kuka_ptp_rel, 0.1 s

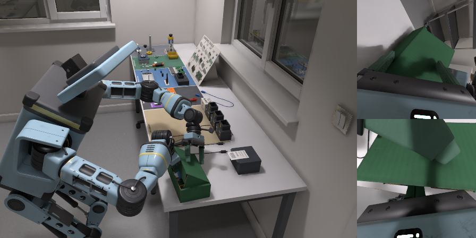R joints 102 26 -78 106 61 -85 46, 526 -47 824, 27 17 -95, 51 -86 0, 0. L joints 112 20 -88 69 117 -52 2, 616 -31 860, 2 -73 -69, -58 -57 59, 109. Torso joints 349. Base. Camera 499 -1103 1746, 3 85 -53, 100 -3 1

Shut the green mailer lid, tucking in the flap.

R: PTP_REL {A1 0.53, A2 0.28, A3 0.54, A4 1.22, A5 0.61, A6 -1.02, A7 0.64}
R: GRIP(5.2)
L: PTP_REL {A1 0.73, A2 0.81, A3 -1.24, A4 2.71, A5 -2.76, A6 2.19, A7 1.96}
L: GRIP(108.0)
